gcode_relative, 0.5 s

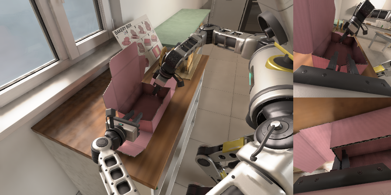R 468 -114 32, 42 1 -91, -2 100 0, 3. L 458 103 71, 1 -98 -20, -100 -1 -1, 26. Base. Camera 199 489 525, 37 -69 -63, -90 -43 -5

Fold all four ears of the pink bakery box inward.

T1 G91 G1 X0.0 Y0.0 Z0.0 A0.0 B0.0 C0.0 S0.2
T2 G91 G1 X-0.4 Y14.7 Z27.9 A4.2 B-5.3 C-0.6 S22.9
